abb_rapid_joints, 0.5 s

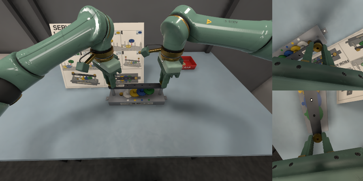R joints 115 40 -91 108 -119 113 123, 508 -167 109, 0 0 -100, 100 -4 0, 24. L joints 98 17 -69 92 136 -139 -106, 534 51 110, 0 0 -100, 79 62 0, 23. Torso joints 186. Base. Head -8 49. Camera 215 -11 414, 65 -9 -75, -14 -99 0
T_ROB_R: MoveAbsJ [114.6,40.3,-90.9,108.0,-119.4,113.3,122.9], vmax, fine, tool0;
T_ROB_R: g_MoveTo 23.6;
T_ROB_L: MoveAbsJ [98.0,16.6,-69.2,91.8,135.7,-139.2,-105.9], vmax, fine, tool0;
T_ROB_L: g_MoveTo 23.5;
Set_torso [185.9];
Set_base [0.0,0.0,0.0];
Set_head [-8.0,48.9];

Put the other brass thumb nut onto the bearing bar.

T_ROB_R: MoveAbsJ [111.2,40.3,-86.7,108.0,-123.3,117.1,155.6], vmax, fine, tool0;
T_ROB_R: g_MoveTo 0.5;
T_ROB_L: MoveAbsJ [96.2,15.9,-66.9,91.6,136.5,-142.8,-138.6], vmax, fine, tool0;
T_ROB_L: g_MoveTo 0.0;
Set_base [0.0,-0.1,0.0];
